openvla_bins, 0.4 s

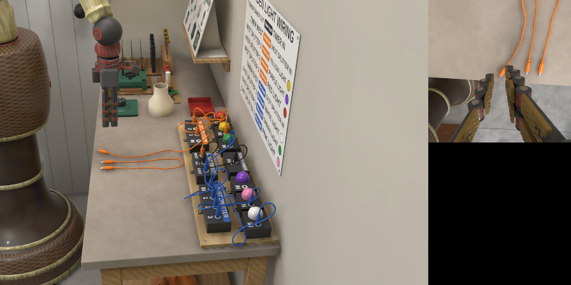R -324 -74 1493, -9 86 50, 27 50 -82, 19. Base. Camera 831, 5 -86 -51

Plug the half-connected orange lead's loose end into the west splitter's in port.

123 159 138 126 179 159 36 128 128 128
